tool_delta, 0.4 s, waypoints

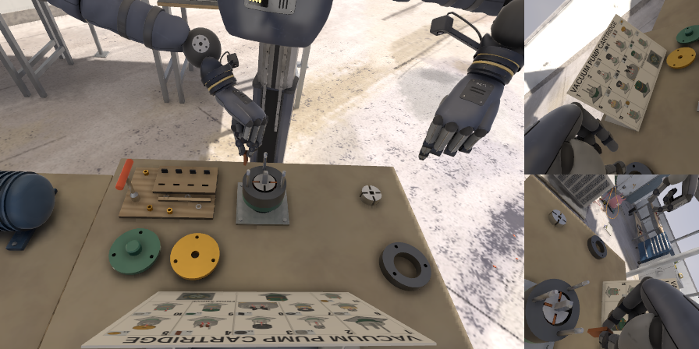R -6 438 455, -5 93 -35, 93 -9 -36, 0, tips 15 38 124, 16 54 125, 6 44 67, -10 41 59, -21 41 54. L 323 341 379, 0 100 -1, 62 0 78, 5, tips 15 -32 125, 15 -61 126, 7 -44 74, -10 -40 66, -21 -39 59. Base. Camera 1490, 5 75 66, 100 -6 0

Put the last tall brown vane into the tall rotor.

R521542538487503469500t501506498i501494498m500500500r500500500l500500500 L500500500500500500500t500501499i500500499m500500500r500500500l500500500 B500500500
